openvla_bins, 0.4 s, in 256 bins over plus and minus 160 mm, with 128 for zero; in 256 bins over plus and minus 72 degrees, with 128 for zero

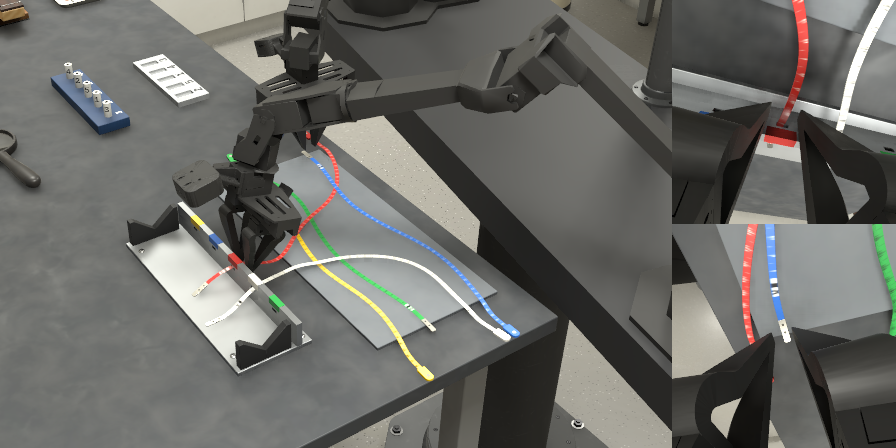R -43 -128 1578, -1 80 59, -82 33 -46, 16. L -118 45 1340, -21 86 46, 57 49 -66, 24. Camera 859, 1 -81 -59

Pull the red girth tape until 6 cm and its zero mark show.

128 128 128 128 128 128 63 137 130 134 128 128 127 93
